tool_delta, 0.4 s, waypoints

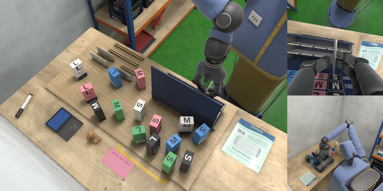R 221 844 516, 5 100 -2, 85 -5 -52, 0, tips 0 -11 176, 15 10 177, -15 9 178. Base. Camera 1916, -4 86 51, 100 5 0

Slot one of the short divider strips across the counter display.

R485523522499498509500t500512494i500491496m500490496 B500500500
